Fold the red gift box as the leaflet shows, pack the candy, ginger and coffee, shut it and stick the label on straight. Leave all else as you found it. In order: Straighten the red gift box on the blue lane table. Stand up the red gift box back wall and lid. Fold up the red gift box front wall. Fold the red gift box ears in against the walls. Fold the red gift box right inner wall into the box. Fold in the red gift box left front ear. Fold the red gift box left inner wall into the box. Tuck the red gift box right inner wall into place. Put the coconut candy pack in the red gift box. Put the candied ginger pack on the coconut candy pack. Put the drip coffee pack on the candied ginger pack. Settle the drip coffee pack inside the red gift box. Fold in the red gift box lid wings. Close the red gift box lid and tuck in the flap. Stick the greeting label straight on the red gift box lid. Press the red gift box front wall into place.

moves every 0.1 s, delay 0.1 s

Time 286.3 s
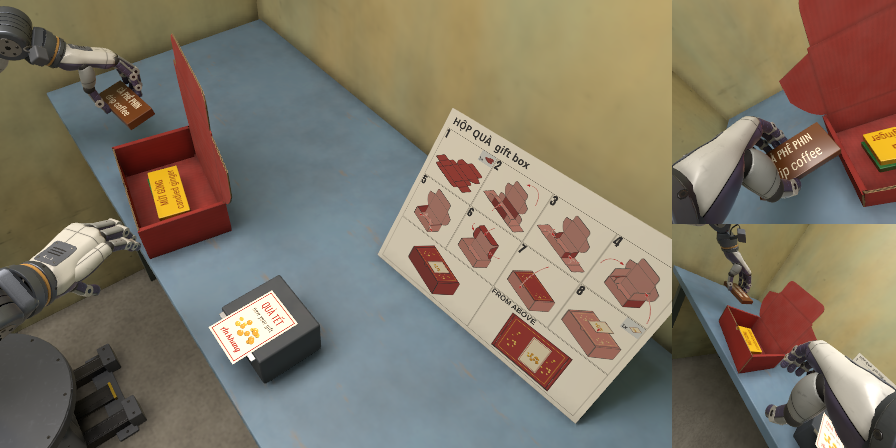C549 R409660373514592537533461586060t515509625i521584625m504584626r488585622l472587609e334646286 L385669484525596492419516443054t515487625i521418626m504419625r487420622l472421609e281668474

L531500446500510500500t501470493i499516498m500509498e529499486
L533501449500506499500t501469493i499517498e531495493
L535501451e535491498
L538501451t501470494i500516498e540486502
L536501455t501471494e540482504
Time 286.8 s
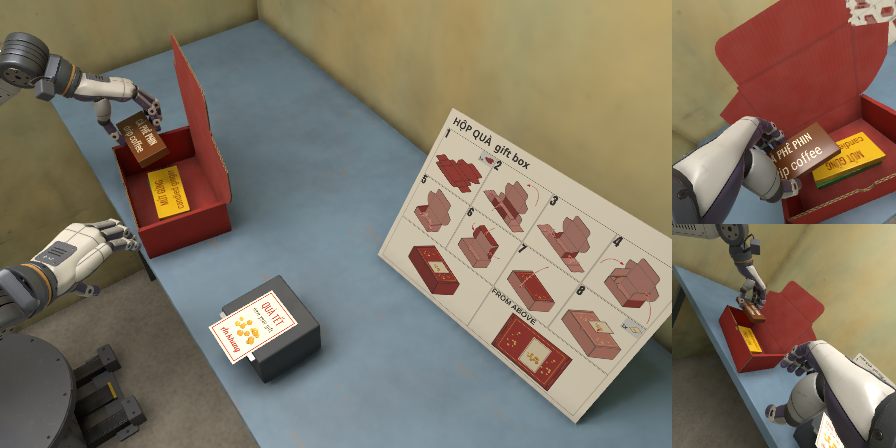C549 R409660373514592537533461586060t515509625i521584625m504584626r488585622l472587609e334646286 L400669457524596489412517455053t515487624i521418626m504419625r487420622l472421609e296667469

L524501471e527486504
L509500488t501473494i500515498m500508498e511494502
L500500499t501474495m500508499
Li500514498
hold
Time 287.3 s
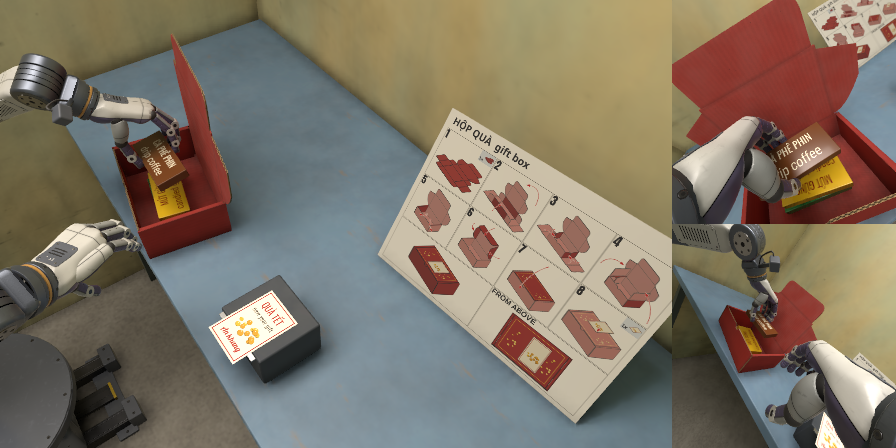C549 R409661373514592537533461586060t515509625i521584625m504584626r488585622l472587609e334646286 L410669444524596489412517455053t515487624i521418625m504419625r487420622l472421609e307662470

hold
L501514500498504505500
L501529501496507509500
L501537502495509511500t501475496
L501536501495509510500
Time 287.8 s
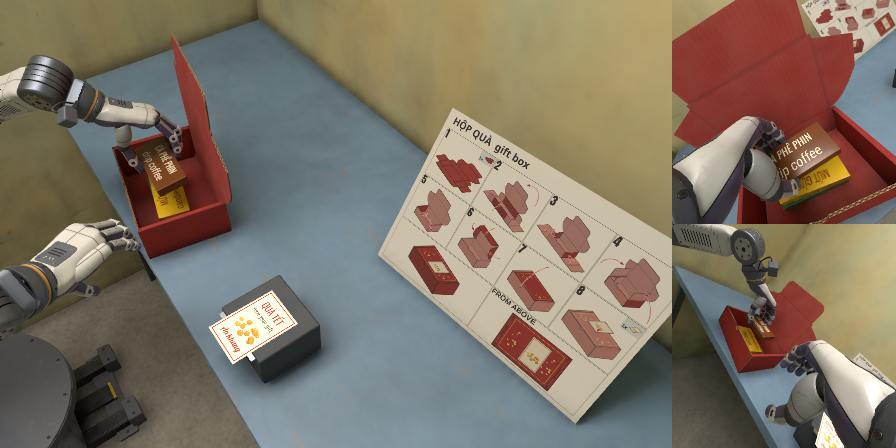C549 R409660373514592537533461586060t515509625i521584625m504584626r488585622l472587609e334646286 L410675444518597486409511459053t515487624i521418625m504419625r487420622l472421609e307662471

L501526500497506507500
L500516500t501474495
L500506500
hold
Lt501471494i499515498
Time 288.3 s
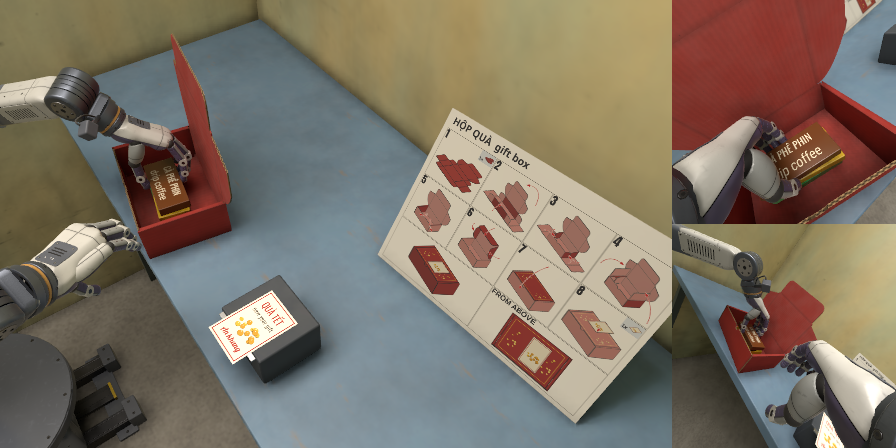C549 R409660373514592537533461586060t515509625i521584625m504584626r488585622l472587609e334646286 L410686445507598480406500467054t515487625i521418625m504419625r487420622l472421609e307661472

Lm501509498l500501500
Lt501470493
R510503505505500498500 Lt500485498i500508499m500504499r500502500
R527507515513501495500 Lt500501500i501500500m499500500r501500500l500499500
R542511523519501492500 L500499500t500502500i500498500m500498500r500498500l500498500
R548513527522502491500 Lt500504500i500496500m500496500r500495500l500495500
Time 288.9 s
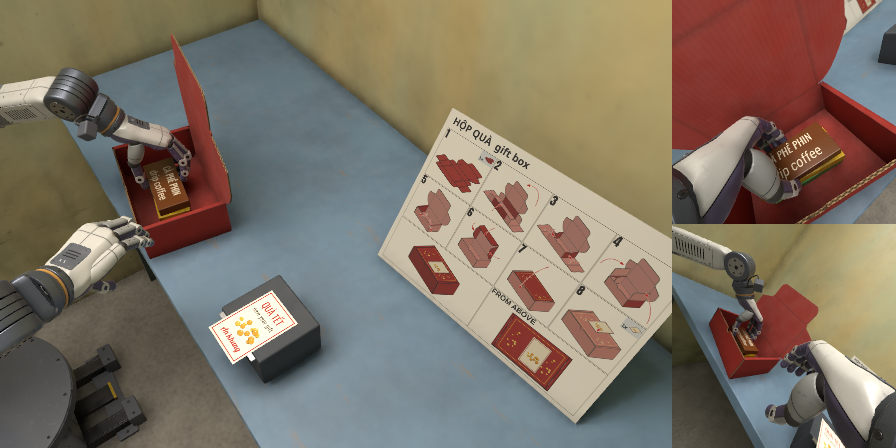C549 R415662377518587546532450581060t515509625i521584625m504584626r488585622l472587609e334649290 L410686445507598480406500466056t515489624i521417625m504418625r488420622l472421609e307661471

R549513527522502491500 L501496500t500507500i500493500m500492500r500491500l500490500
R548512527522502491500 L500491500t500507500i500493500r500493500l501492500
R548510528521502491500 L500484500t500504500i500498500m500497500
R548510529518502492500 L500480500t500500499l500498499
R537507524512501494500 L500483500t500499500
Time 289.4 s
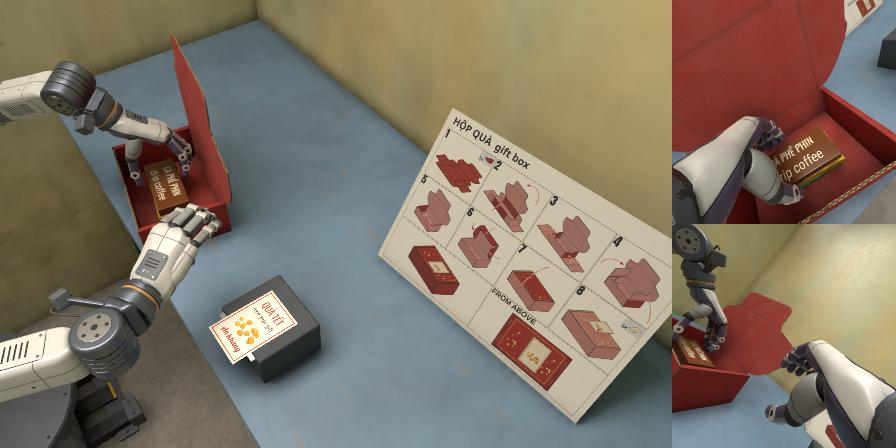C549 R440667391530560574524420555060t515509625i521584625m504585626r488585622l472587609e343657319 L410682445507598480406500466070t515496624i521410625m504411625r488411622l473411609e308661472

R519503514506501497500 L500491500t500499500
hold
hold
hold
R515501511 L500501501503511500500t500494500i500507500m500506500r500506500l499501499
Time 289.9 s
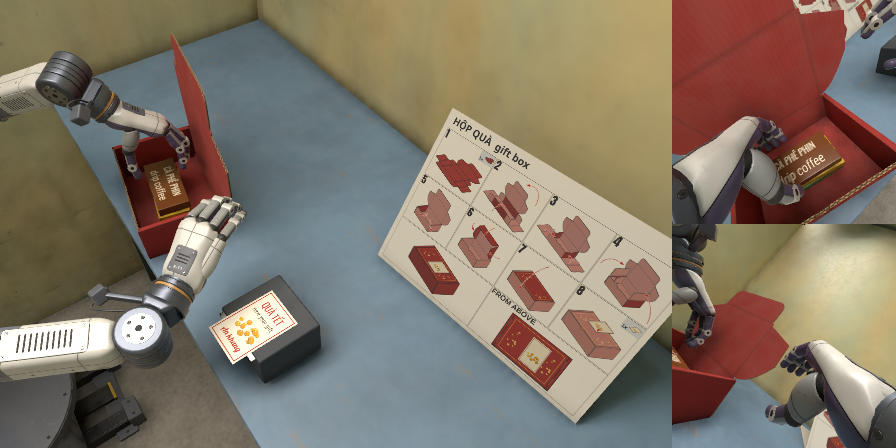C549 R447667397533553578521415548060t515509625i521584625m504584626r488585622l472587609e351653332 L410678444507598480406500466068t515495624i521411625m504411625r488411622l473413610e310660472

R529502522 L500502502506522500500t500488500i500513500m500512500r500512500l499508499
R526499522 L499503503507529499500t500488500i500513500m500512500r500512500
R511500511 L498503502507530499500t500498500i500501500m500501500r500506500l500504498
L497502501507531499500t501487498i500506499m500503499r500504500l500502499
L497500499508531499500t500497500i500502500m500503500l500502500
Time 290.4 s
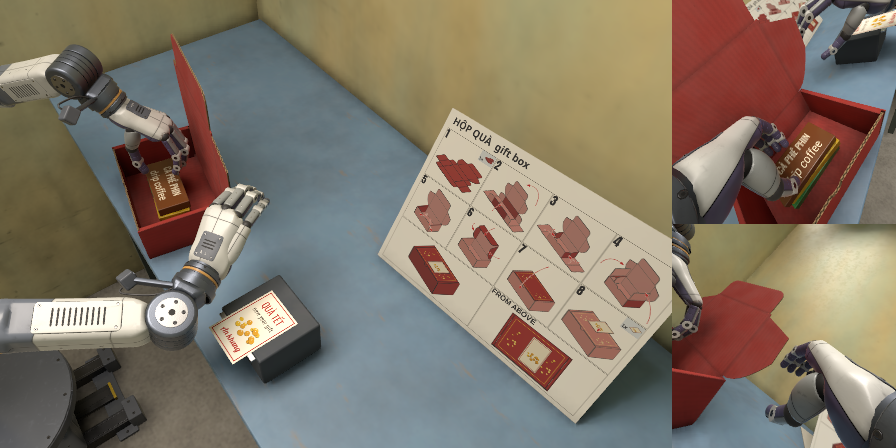C549 R456668403533553578521415549060t515509625i521584625m504585626r488585622l472587609e361643340 L410679446502599489400502506048t515485624i521422625m504421625r488423622l473421609e310657480

L498502501508532499500
L498503502507531500500t500498500i500501500m500500501
R501501501 L499506502505522500500t501484497i500508499m500503499
L499509501t500501500i501500500m500501500
L499511499
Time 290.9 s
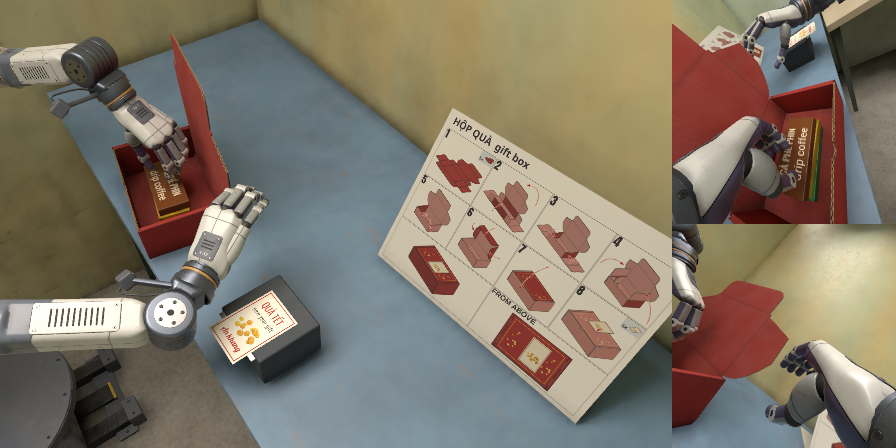C549 R456668403533553578521415549060t515509625i521584625m504585626r488585622l472587609e361643340 L409681446500600500413500550029t516472623i521429625m504425625r488425622l473423609e314650488

L499511499i500496501
L500508500
hold
Li500498500
Lt500504501i500497500
hold
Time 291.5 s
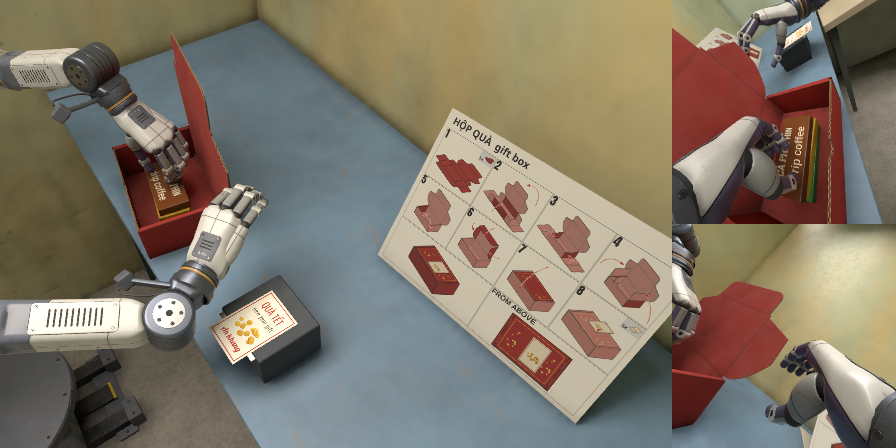C549 R455667403533553578521415549060t515509625i521584625m504585626r488585622l472587609e361643340 L409683446501600500413501550037t515479624i521427625m504426625r488425622l473423609e313650487

Lt500504501i500497501
Lt500505501
R502501501 Li500498501
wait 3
R497501508 L499510501t500505500i500497500
R493501514 L499512501
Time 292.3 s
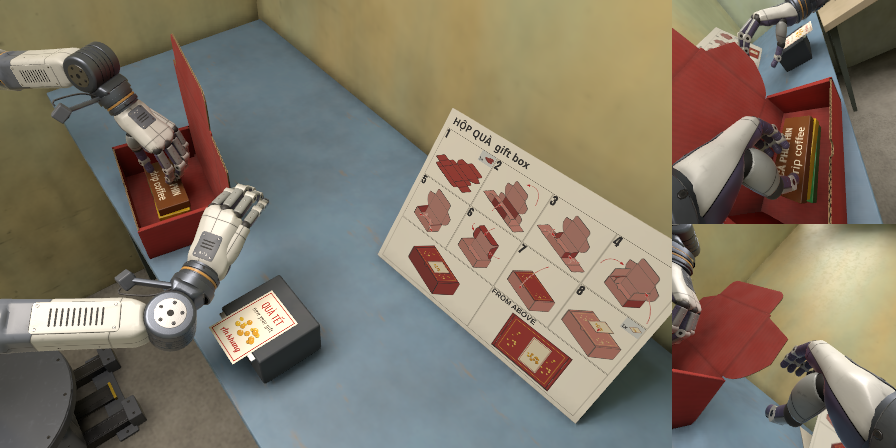C549 R456667403533553578521415549060t515509625i521584625m504585626r488585622l472587609e361642340 L409683446501600500413501550038t515480624i521427626m504426625r488425622l473423609e313650487

R482501511 L499513501500500501500t500505501i500496500
R474500502
R469501499
R470500503e469526484
R472498507i501501500 Lt500503501
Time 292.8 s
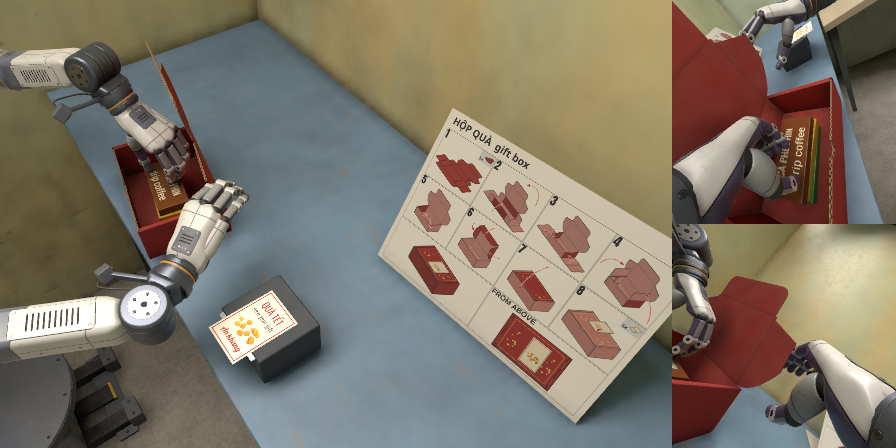C549 R446667405533553578521415549060t515509625i520584625m504585626r488585622l472587609e350654337 L409683446500600500413500550041t515482625i521424625m504426625r488425622l473423609e314650487

R473496511
R476495513
R480496512 Li501500500
R484496514 Lt500503500
R486497517i502501500e492504496 Li500501501
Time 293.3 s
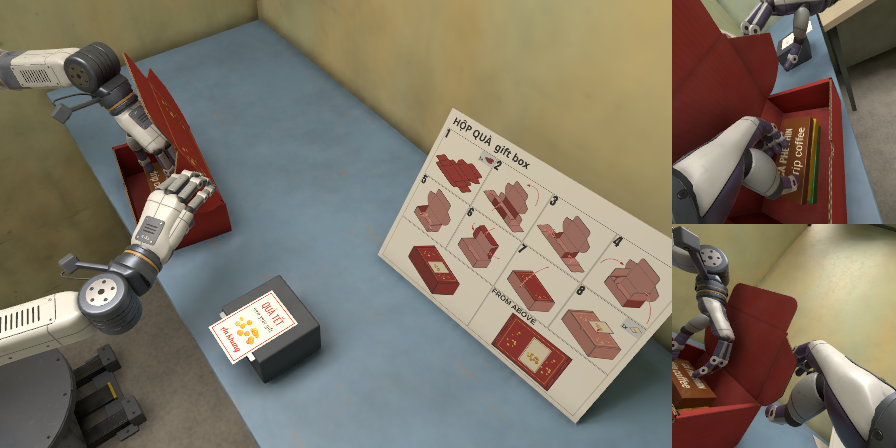C549 R433665409533553578522415548060t515509625i520584625m504585626r488585622l472587609e339662332 L409683446500600500413500550041t515481625i521423625m504426625r488425622l473423609e314650487

R489498522e498501496 Lt500502500i500501501
R491500525i503506501e501499501 Lt500499500
R495501525i504507501 Lt501491499i500500499m500501500
R500501523 Lt501486498i500502499m500503499
R504502518 Lt501485498i500504499
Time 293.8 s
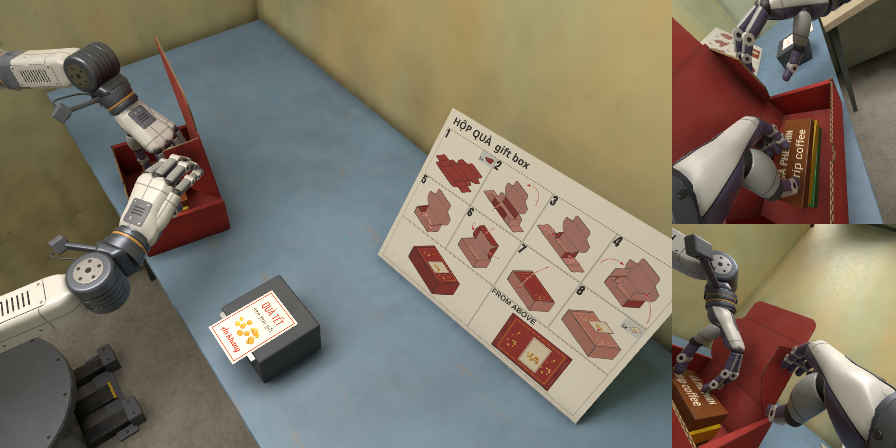C549 R428664418533553578521415548060t515509625i521584626m504585626r488585622l472587609e337663332 L409683446501600500413501550043t514484624i521426626m504426625r488425622l473423609e313650487

R505502514
R505502509 Lt501491499
Ri500501499 Lt501497500i500501500m500499500
Lt501500501m500499501
Ri500500499 Lt501502501i500499501m500498501
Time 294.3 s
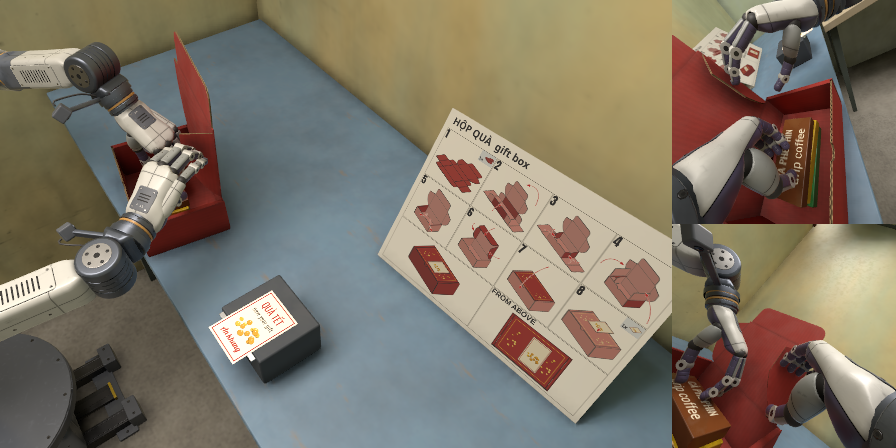C549 R428664424533553578521415548061t515509625i522586626m504585626r488585622l472587609e339662337 L409683446501600500413501550031t514475623i521429625m504428624r488425622l473423609e313650487

hold
Ri499500500 Lt501504501
Ri499499500
Li500497500
Lt500504501
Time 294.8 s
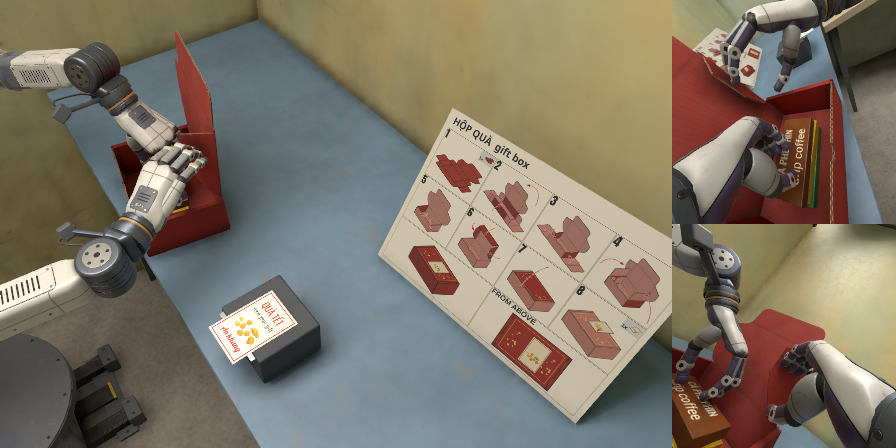C549 R428664424533553578521415548061t515509625i522586625m504585626r488585622l472587609e339662337 L409683446501600500414501550031t515475623i521429625m504427625r488425622l473423609e313650487

R503503501 Lm500499500
Ri500499501
Lt500505501
R502502501i499499501
hold
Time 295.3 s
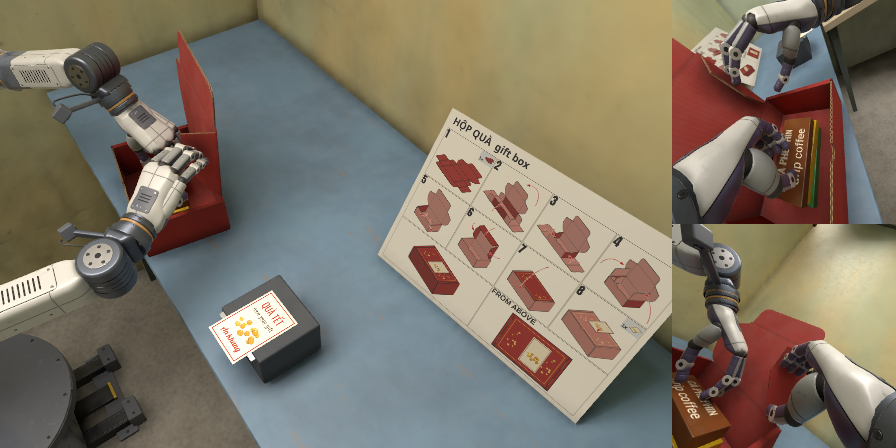C549 R429664424533553578521415548061t515509625i521585625m504585626r488585622l472587609e339662337 L409683446501600500413501550032t515475623i521428625m504427625r488425622l473423609e313650487

Li500498501
hold
hold
Le495508492
Le494515482
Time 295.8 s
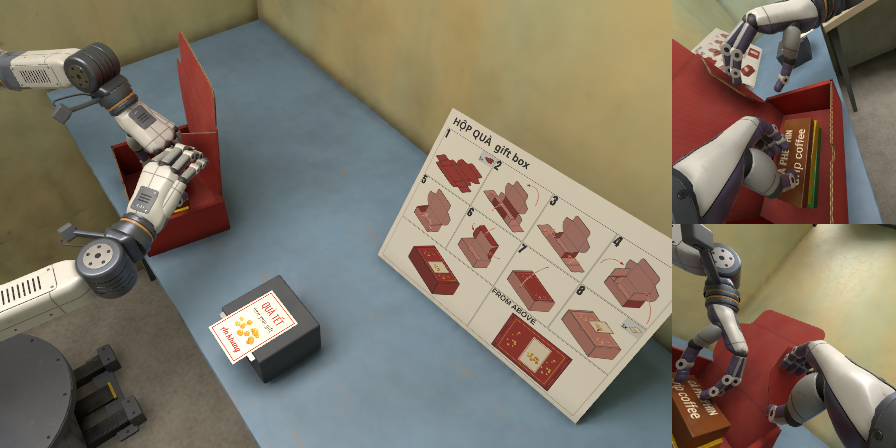C549 R429664424533553578521415548060t515509625i520584626m504585626r488585622l472587609e339662337 L409683446501600500413501550032t515475623i521428625m504427625r488425622l473423609e313650487

Ri501500500 Le494519473
Ri501500499 Le494520470
Le495518469
L498512501
hold
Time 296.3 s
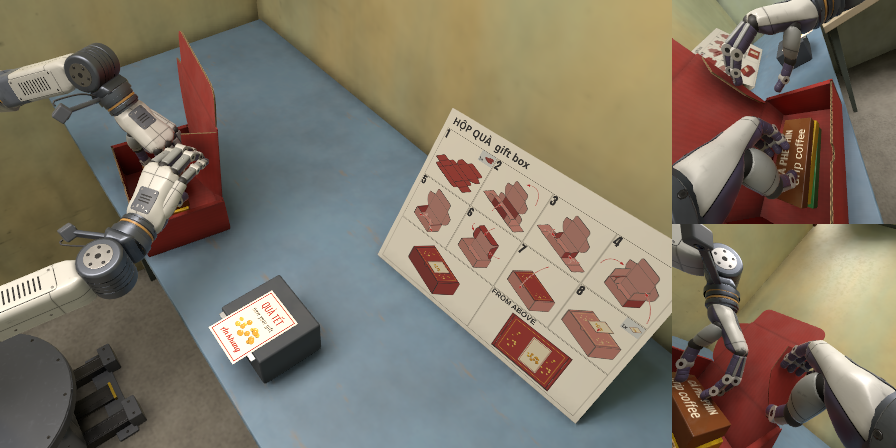C549 R429664424533553578521415548060t515509625i521583625m504585626r488585622l472587609e339662337 L409683446501600499414501550033t515476623i521429625m504426625r488425622l473423609e312657476

Ri500501500
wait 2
Ri500502501
Rt500501500i500498501m500497500r500498500l500497500
R500501497t500511500i500488501m500488500r500488500l500488500 Lt501506501i500496500m500498500r500499500l500499500
R497500492i500488500m500488500l500488500 Lt501510501i500492500m500494500r500495500l500495500
